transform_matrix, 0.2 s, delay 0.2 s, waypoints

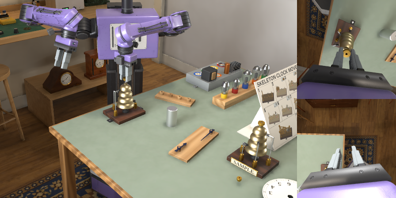R 495 -338 259, 29 -29 -91, -72 -70 0, 34. L 520 -55 196, 0 0 -100, 72 69 0, 23. Base. Camera 2053 -203 917, -87 15 -47, 15 99 3
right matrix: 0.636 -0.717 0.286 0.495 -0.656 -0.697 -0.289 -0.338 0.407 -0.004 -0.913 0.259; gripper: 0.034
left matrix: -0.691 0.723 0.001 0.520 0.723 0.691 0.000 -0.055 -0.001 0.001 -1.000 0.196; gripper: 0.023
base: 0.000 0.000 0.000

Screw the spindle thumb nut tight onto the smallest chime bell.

right matrix: 0.636 -0.717 0.287 0.495 -0.656 -0.697 -0.290 -0.337 0.407 -0.004 -0.913 0.259
left matrix: -0.632 0.775 0.001 0.520 0.775 0.632 0.000 -0.055 0.000 0.001 -1.000 0.187; gripper: 0.000
